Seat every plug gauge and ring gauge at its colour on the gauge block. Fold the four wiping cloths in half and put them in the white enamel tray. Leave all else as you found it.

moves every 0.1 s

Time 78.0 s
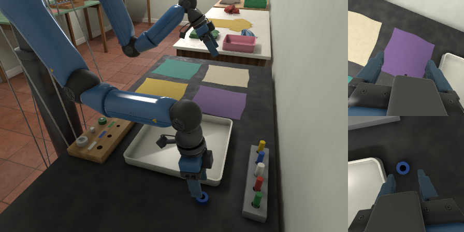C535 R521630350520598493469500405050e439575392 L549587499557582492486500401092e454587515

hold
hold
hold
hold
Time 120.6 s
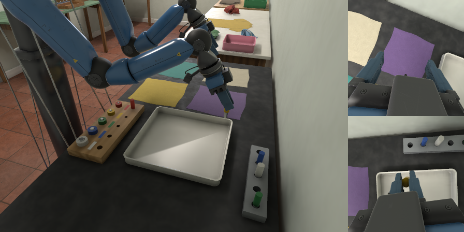C535 R547601409549587490481500402017e444575416 L550587499557582492486500401092e453587515

R457510518500495500500
R457509518500495500500
R457509518500496500500
R457509518500496501500
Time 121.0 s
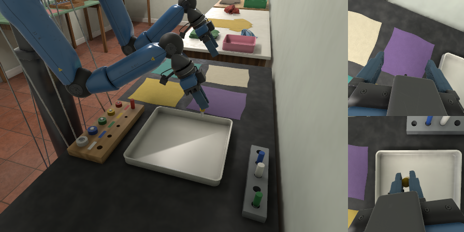C535 R528605416550586494487500401017e427585418 L550587499557582492486500401092e453587515

R458509518500495501500
R458509518500495500500
R457509518500495500500
R457509518500495500500
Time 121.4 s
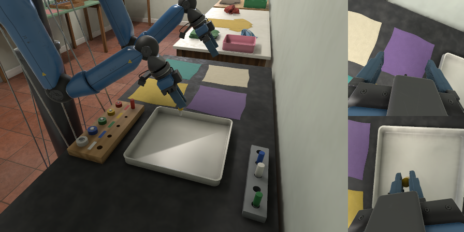C535 R509609424550587497495500400017e409590419 L550587499557582492486500401092e453587515

R458509518500496500500
R458509518500496500500
R458509517500495501500
R458509517501495501500
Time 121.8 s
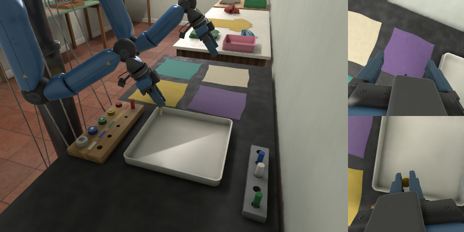C535 R490613432550587500502500400017e390592417 L550587499557582492486500401092e453587515

R458509518501495500500
R457509518500496500500
R457509518500496500500
R458510518500495500500
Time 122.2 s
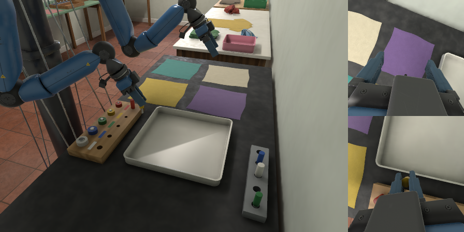C535 R471618440550586504508499400017e372589410 L549587499557582492486500401092e453587515

R459511518500495500500
R465514516501497500500
R473517512501498501500
R481516509
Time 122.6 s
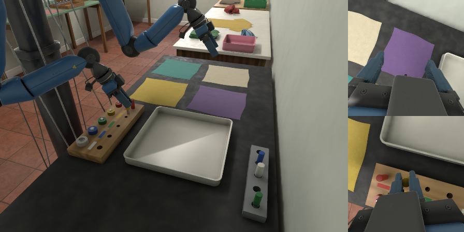C535 R458623445550587506512500401017e363585398 L549587499557582492486500401092e453587515

R488513507
R494508504
hold
hold
R500499500
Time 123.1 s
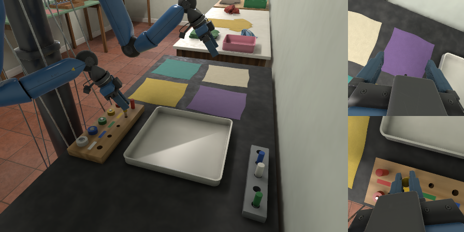C535 R455627447549587506513500401017e363584395 L549587499557582492486500401092e453587515

hold
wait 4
R500501500
hold
R500501500
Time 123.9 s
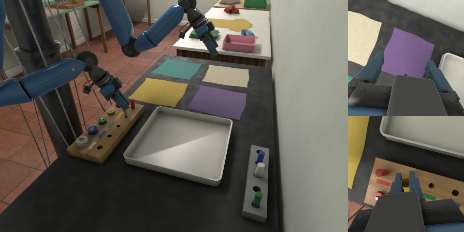C535 R455627447549587506513500401017e363584395 L550587499557582492486500401092e453587515

R500501500
R500502500
hold
R499501500
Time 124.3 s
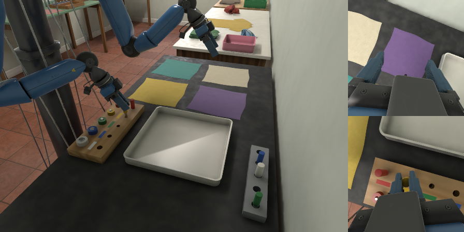C535 R455628447549587506513500401017e363584395 L550587499557582492486500401092e453587515

R499502500
R500502500
R500502499
R500503500
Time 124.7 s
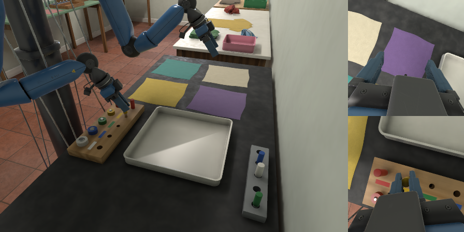C535 R455629447549587506513500401017e362584395 L550587499557582492486500401092e453587515

R500504500
R500504500
R500504500
R500504500
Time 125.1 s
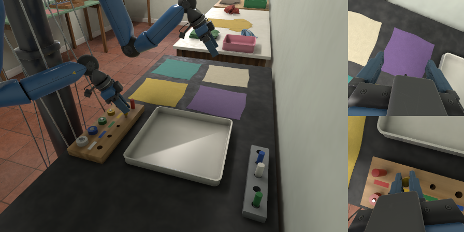C535 R455631447549587506513500401017e362584395 L550587499557582492486500401092e453587515

R499504500
R499504500
R500504500
R500503500
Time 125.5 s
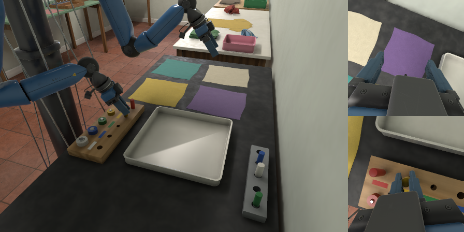C535 R455633447549587506513500401017e362584395 L550587499557582492486500401092e453587515

R500502500
hold
hold
R500501500500500500517
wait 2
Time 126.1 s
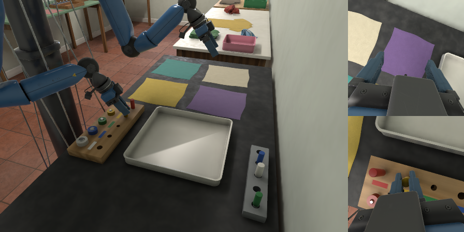C535 R455633447550587507513500401019e362583394 L549587499557582492486500401092e453587515

hold
hold
hold
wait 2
R499488500
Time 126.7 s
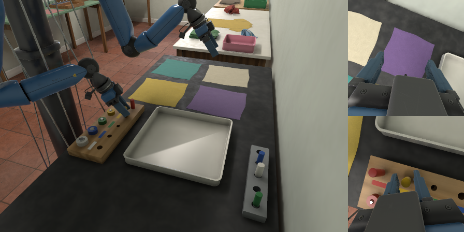C535 R455633447549587506513500401034e362583395 L549587499557582492486500401092e453587515

R500477500
R506471497
R514470491
R526476485
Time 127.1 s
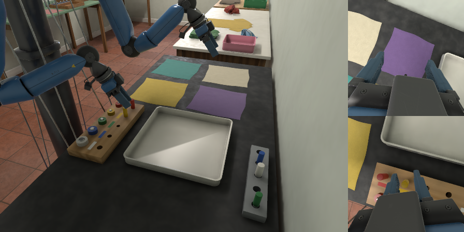C535 R459621444549587507513500401034e363584398 L549587499557582492486500401092e453587515

R535482480
R538485476
R538486474499501500500
R535487471500503500500
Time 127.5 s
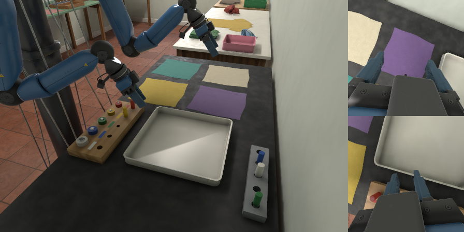C535 R476614434549587506512500401034e371589412 L550587499557582492486500401092e453587515

R532489467500505500500
R531489465499505499500
R531489465499505499500
R531490465500505500500
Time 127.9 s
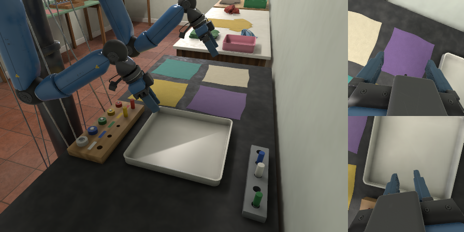C535 R490609418550587503505500400034e385591417 L549587499557582492486500401092e453587515

R531490464500506500500
R531489464499506500500
R530489465499505500500
R530489465500505500500
